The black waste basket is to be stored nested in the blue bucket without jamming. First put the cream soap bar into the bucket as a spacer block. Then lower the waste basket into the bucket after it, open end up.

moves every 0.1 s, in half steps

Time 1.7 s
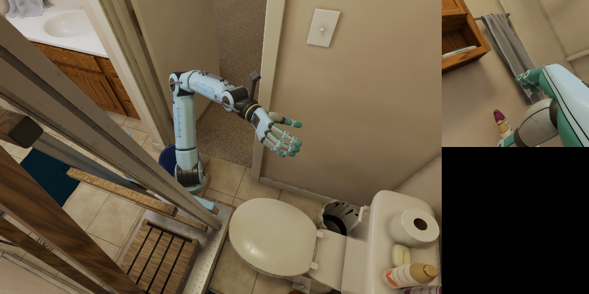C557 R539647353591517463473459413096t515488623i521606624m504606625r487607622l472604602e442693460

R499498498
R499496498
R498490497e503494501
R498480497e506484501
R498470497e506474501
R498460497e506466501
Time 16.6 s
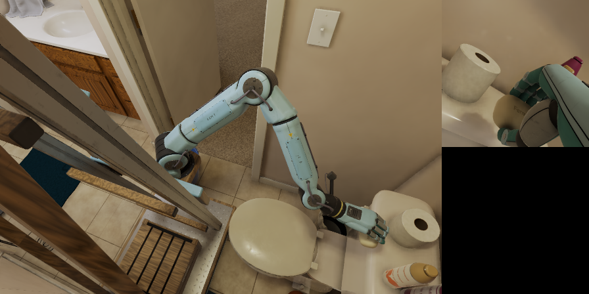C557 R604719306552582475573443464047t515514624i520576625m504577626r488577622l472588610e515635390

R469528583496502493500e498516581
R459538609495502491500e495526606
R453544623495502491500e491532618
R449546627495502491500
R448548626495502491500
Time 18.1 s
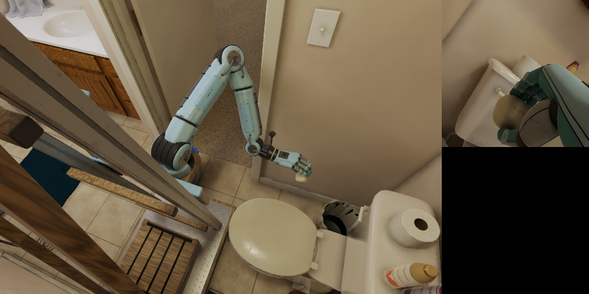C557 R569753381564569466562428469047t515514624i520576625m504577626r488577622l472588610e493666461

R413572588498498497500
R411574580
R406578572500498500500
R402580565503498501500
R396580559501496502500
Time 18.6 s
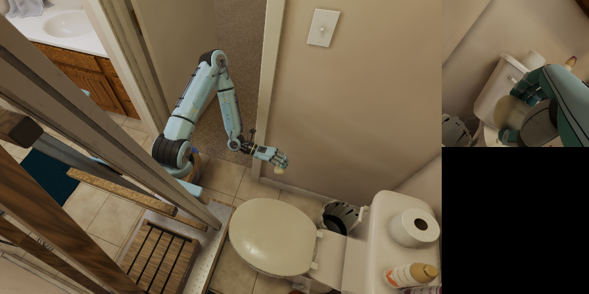C557 R549770399565568467561427470047t513514624i521576625m504577626r488577622l472588610e476681476

R392576554501494502500t501522496r500496499
R390572554500492504500
R387568553501490506500
R384564552501488506500
R381560552501486506500
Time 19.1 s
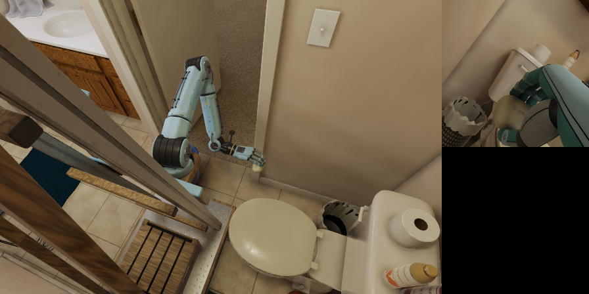C557 R527785411566570471564428473047t514514624i521576625m504577626r487577621l472588610e457694484

R381558552501486506500
R380554553501486506500
R377550552501484509500
R374546551501482509500
R374544551501480509500
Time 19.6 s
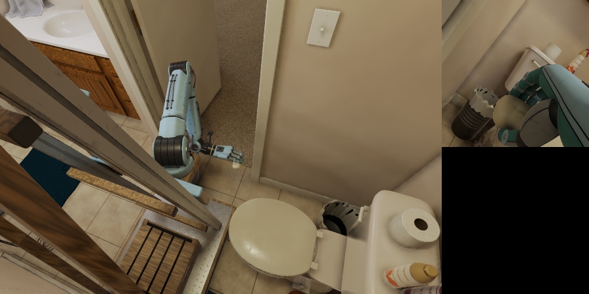C557 R498799425565573480571432481047t514514624i521576625m504577626r487577621l472588610e435700487

R374542551501480509500
R374538551501480509500
R374536551502480511500
R372534551502478511500e421502485
R372534551500478512500e423502482
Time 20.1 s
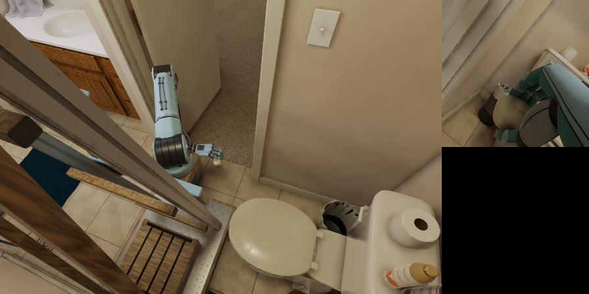C557 R470808437562578490577437492047t514514624i521576625m504577626r487577621l472588610e414702485

R372532551500476512500e422498480
R372530551499476510500e423500477
R372530551502476511500
R372532551502478511500
R372532551502478511500
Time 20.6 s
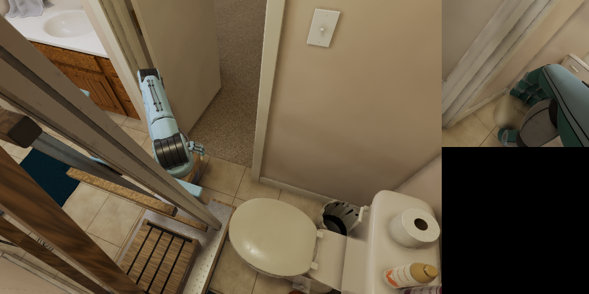C557 R441816450557582501582443506047t514514624i521576625m504577626r487577621l472588610e398702480

R372532551500476512500
R373530552502476511500
R374530551502476511500
R378528549502478511500
R391526544501480509500t502522496m500493498
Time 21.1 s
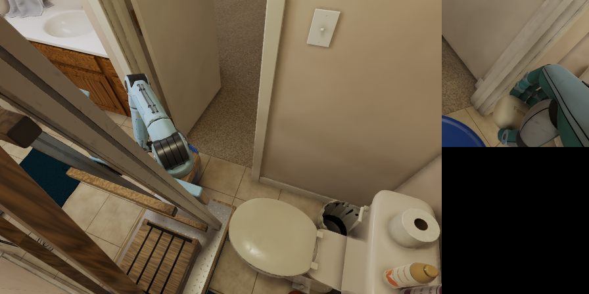C557 R413823462549586511584450521047t514514624i521576625m504577626r487577621l472588610e384704474

R410520534500484507500
R439512523500488504500
R470506512
hold
hold
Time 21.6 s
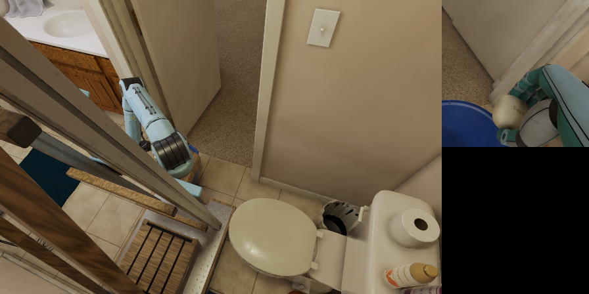C557 R400827467545588515583452527047t515514624i520576625m504577625r487576621l472588610e379706471

hold
R499496498t499522496r500498500
hold
R500502500
R500514500e502516503
R503532501e504536507
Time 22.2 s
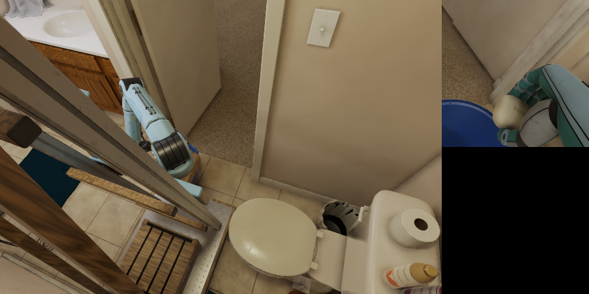C557 R400828468545588515584452528047t515514624i520576625m504577625r487577622l472588610e379707471

R502550499e502552508
R502560499e500562507
R500558500e499560506
R500550500e499552506
R499542498e499546506
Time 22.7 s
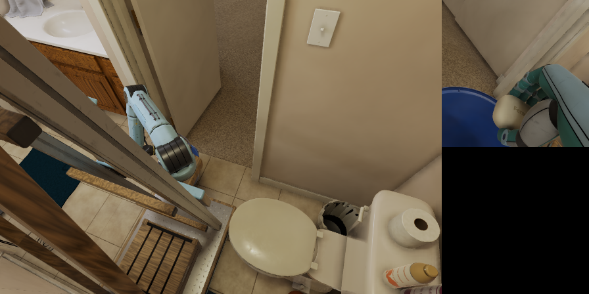C557 R400840468545588515584452528047t515514624i520576625m504577625r487577622l472588610e379720472

R498534497e500538507
hold
hold
R500498500
hold
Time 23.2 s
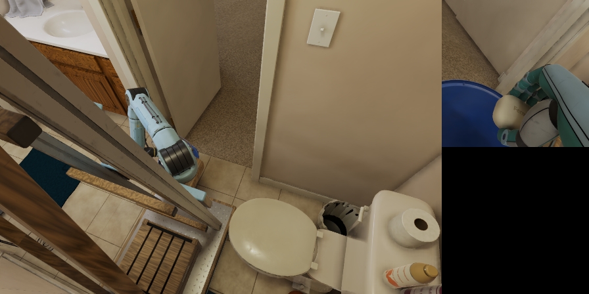C557 R400844467545588515584453528047t515514624i520576625m504577625r487577622l472588610e379724473

hold
hold
hold
Re476488484
Re450478465
Re431470449
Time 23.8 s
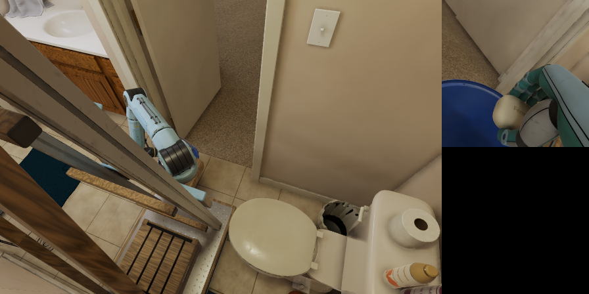C557 R400845467545588515584453528047t515514624i520576625m504577625r487577622l472588610e375723471

Re430472444
Re429478438
Re432484436
R500504500500500507500e452486457
R504518502497500518500e481488481
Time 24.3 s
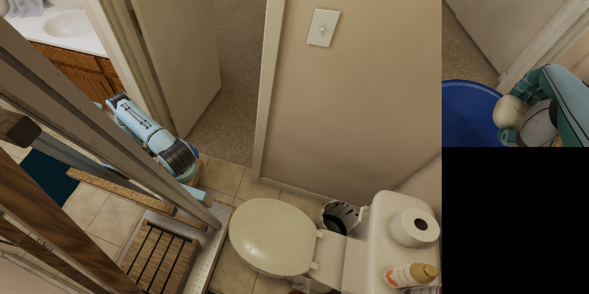C557 R400845467544588515584453528047t514514624i520576625m504577625r487577622l472588610e360719458

R508534505496498528500e510492508
R510548505495498538500e524498523
R511556507496498543500e525500525
R513568506495498545500e525512525
R511574507495498545500
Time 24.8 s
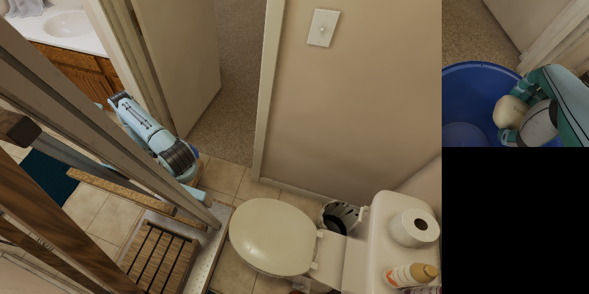C557 R401857469518598513593479530047t514514624i520576625m504577625r487577622l472588610e364719462

R511582507495498545500
R510600508494498544500
R509612506494500544500
R508622505494500539500
R506624506495500534500
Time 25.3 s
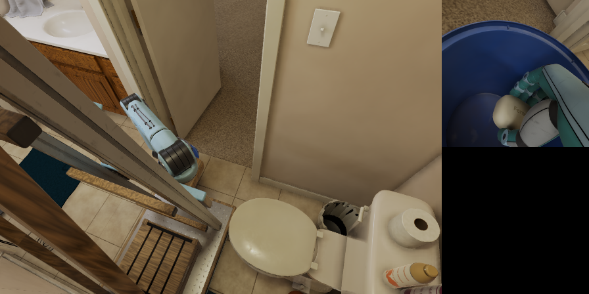C557 R402880471485599509595511531047t514514624i520576625m504577625r487577622l472588610e373733469

R505622504497500525500
R502616503500500519500
R501610502
R500604500e518600475
R500590500e506588468
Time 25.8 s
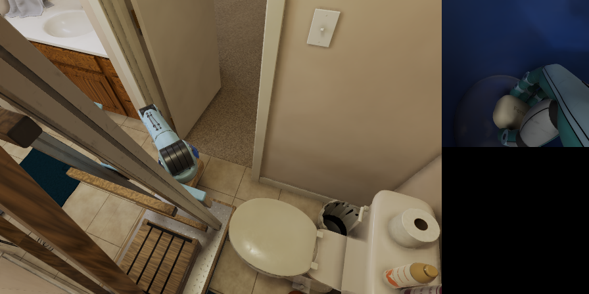C557 R402906471473596508592524530047t514514624i520576625m504577625r487577622l472588610e385757471

R500572500e503572470
R501556502e504554476
R500544500e495544473
R500530500e490530476
Re490516483
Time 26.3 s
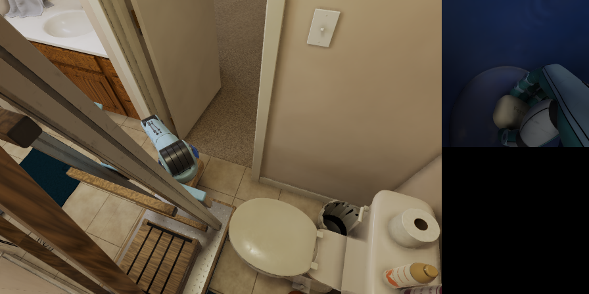C557 R402919471473596508592524530047t514514624i520576625m504577625r487577622l472588610e385770464

hold
hold
R500498500
hold
hold
R501498502
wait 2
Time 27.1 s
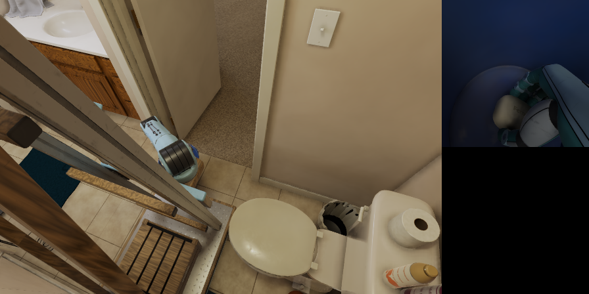C557 R402920471473596508592524530047t514514624i520576625m504577625r487577622l472588610e384770463

hold
Rt500516498i500492499m500495499
R500496500t500505500i500498500m500498500r500499500
R500494500t500499500i500501500m500501500r500501500
R500492500
R500490500i500501500m500501500r500502500
R500484500t500499500i500501500m500501500l500502499
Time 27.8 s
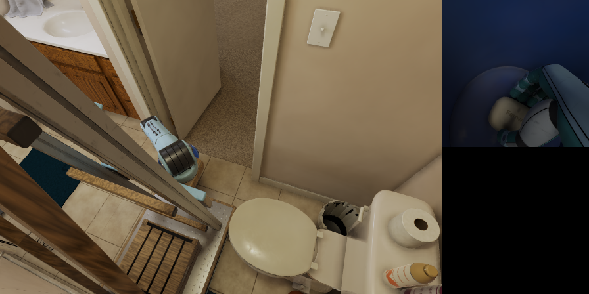C557 R402919471473596508592524530050t514513624i521577625m504578626r487578622l472588610e384769464

R500460500t500497500i500505500m500505500r500505500l500506498
R500430500t500494500i500508500m500508500r500508500l500508497
R500398500t501491500i500511500m500510500r500511500l500509497
R500378500501500497500t501493500m500508500l500508496e480386533
R497366499500502493500l500505498e458376516
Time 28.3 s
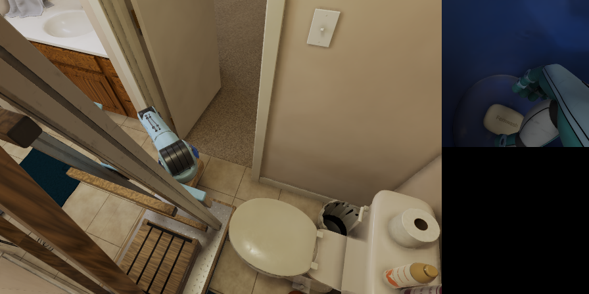C557 R402906471473596508592524530067t515505624i521587625m504587626r487588622l473596607e383755470

R496362498501504486500t500499500l500502499e438374494
R495362496501506476500l500499501e420378469
R494362494503508467500
R494362494504510465500l500498501
R493364493503510463500l500498501
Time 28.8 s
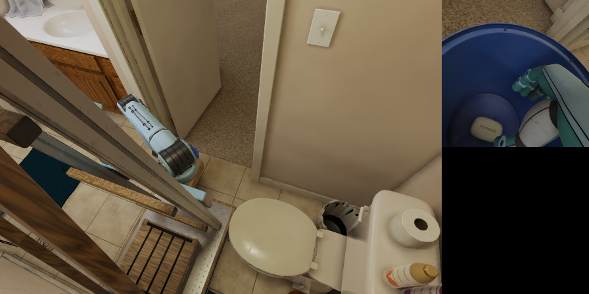C557 R402873471491599510596506526072t515503624i521590625m504590626r487591622l473598606e367728465

R494366494503510463500l500498501
R493374493503510463500
R495394491502508468500l500498501
R496420493501506476500l500498501
R498454497501504486500l500498501
